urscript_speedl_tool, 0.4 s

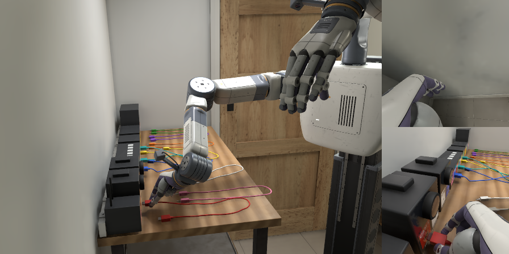R -133 510 895, -57 82 -7, -14 -1 99, 7, tips 16 32 125, 15 62 126, 7 45 63, -10 42 56, -22 42 51. L 199 118 546, 0 100 0, 77 0 64, 96, tips 15 12 123, 21 -106 124, 4 -106 125, -13 -107 122, -28 -104 102. Base. Camera 551, -1 29 96, 100 2 0

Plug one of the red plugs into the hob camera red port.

speedl(in_tool([0.007, 0.001, 0.004, 0.00, 0.00, 0.00]), a=5) # right
rq_move(255) # right
set_thumb([0.000, 0.000, 0.000]) # right
set_index([0.000, 0.000, 0.000]) # right
set_middle([0.000, 0.000, 0.000]) # right
set_ring([0.000, 0.000, 0.000]) # right
set_little([0.000, 0.000, 0.000]) # right
speedl(in_tool([0.000, 0.000, 0.000, 0.00, 0.00, 0.00]), a=5) # left
rq_move(0) # left
set_thumb([0.000, 0.000, 0.000]) # left
set_index([0.000, 0.000, 0.000]) # left
set_middle([0.000, 0.000, 0.000]) # left
set_ring([0.000, 0.000, 0.000]) # left
set_little([0.000, 0.000, 0.000]) # left
set_base([0.000, 0.000, 0.000])
